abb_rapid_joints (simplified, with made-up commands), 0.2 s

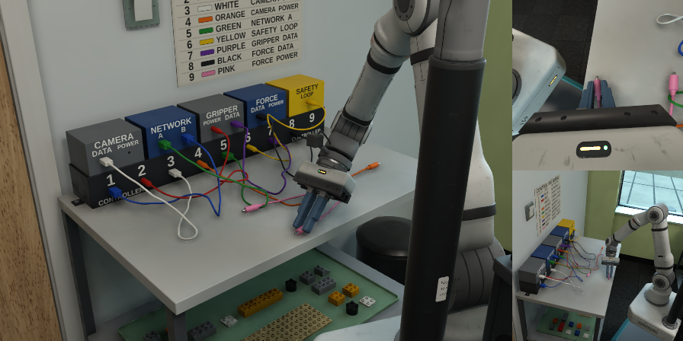R joints 0 15 130 40 70 -149, 358 133 16, -39 60 -70, 84 54 0, 11. Torso joints 287. Camera -541 491 574, 87 -26 -42, -29 -96 -2
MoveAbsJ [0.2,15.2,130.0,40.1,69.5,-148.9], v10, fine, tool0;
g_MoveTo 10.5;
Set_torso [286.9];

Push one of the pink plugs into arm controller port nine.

MoveAbsJ [0.3,13.4,129.1,39.4,71.6,-147.1], v40, fine, tool0;
g_MoveTo 0.0;
